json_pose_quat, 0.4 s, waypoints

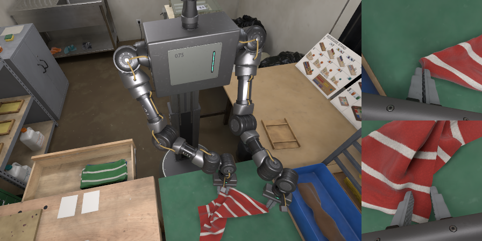R 481 61 855, 24 -6 -97, -27 -96 -1, 31. L 604 245 883, 17 -14 -98, -64 -77 0, 2. Base. Camera 781 -190 1864, -62 11 -77, 22 97 -4
{"right": {"position": [0.481, 0.061, 0.855], "rotation": [0.014, 0.982, -0.137, 0.126], "gripper": 0.031}, "left": {"position": [0.604, 0.245, 0.883], "rotation": [0.038, 0.934, -0.339, 0.105], "gripper": 0.002}, "base": [0.000, 0.000, 0.000]}

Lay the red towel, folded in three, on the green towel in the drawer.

{"right": {"position": [0.483, 0.067, 0.852], "rotation": [0.016, 0.983, -0.137, 0.122], "gripper": 0.018}, "left": {"position": [0.605, 0.245, 0.882], "gripper": 0.000}}
